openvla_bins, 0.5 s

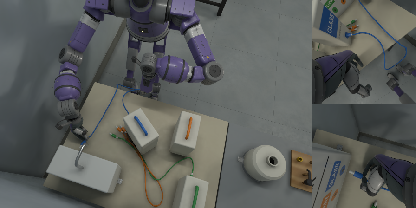R -345 184 1015, 56 75 34, -62 11 78, 0, tips 17 37 107, 21 54 109, 6 46 62, -10 44 55. L -40 -108 1094, 19 -12 97, 30 -94 -17, 43, tips 15 -7 119, 15 -87 120, 6 -44 74, -10 -40 66. Base. Camera 1840, 5 -41 -91

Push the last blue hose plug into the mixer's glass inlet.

128 128 128 128 128 128 0 128 128 128 128 128 128 128 128 128 128 128 128 128 128 128 128 128 128 115 128 128 128 128 128 128 128 128 128 128 128 128 128 128 128
